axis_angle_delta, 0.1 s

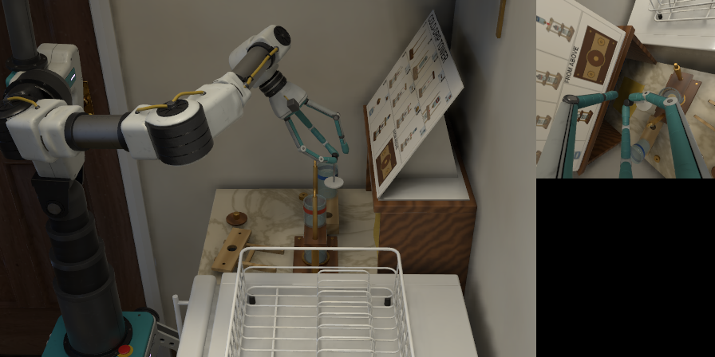R 678 -30 296, 64 -13 -76, -74 16 -65, 21, tips 0 -24 200, 12 7 199, -11 7 199. Base. Camera 648 -1398 1134, -8 83 -55, 100 6 -4

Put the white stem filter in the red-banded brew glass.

position: -3.7 -2.6 -0.5; rotation: -0.02 -0.16 0.99 9.6; gripper: 0.6; thumb: 0.0 0.0 0.0; index: -0.5 -0.1 -0.2; middle: 0.5 0.0 -0.1
base: 0.0 0.0 0.0
